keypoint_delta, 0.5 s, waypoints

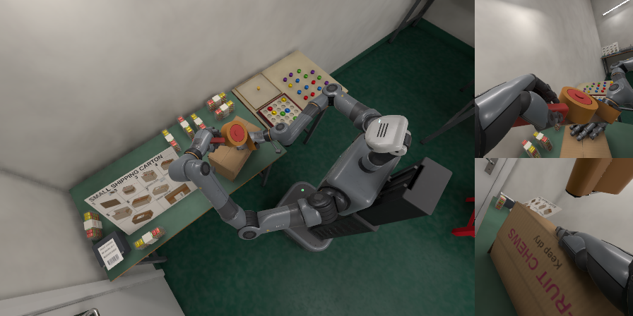R 10 1046 510, -47 88 -3, -88 -47 -3, 26, tips 53 105 74, 33 142 97, 6 153 101, -22 144 97. L -100 779 415, 37 83 41, -7 46 -88, 16, tips 18 -30 123, 25 -64 125, 6 -61 123, -14 -58 119. Base. Camera 1968, -2 92 40, 100 2 0

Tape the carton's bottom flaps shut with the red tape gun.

R498509502509503501500501501t501499500i499501496m500499501r501498502 L573457599446509509454525482t503466485i498520492m500511495r500507497 B500500500
